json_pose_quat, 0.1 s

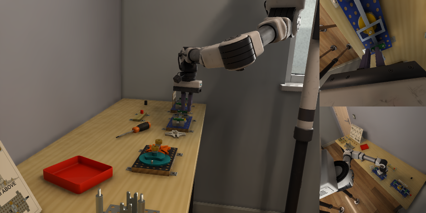R 574 82 57, 0 1 -100, 100 9 0, 15. Base. Camera 108 1233 350, 45 -87 -23, -89 -46 3
{"arm": {"position": [0.574, 0.082, 0.057], "rotation": [0.003, -0.674, -0.739, -0.002], "gripper": 0.015}, "base": [0.000, 0.000, 0.000]}

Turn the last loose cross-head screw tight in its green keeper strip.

{"arm": {"position": [0.574, 0.082, 0.056], "rotation": [0.003, -0.682, -0.731, -0.002], "gripper": 0.000}}
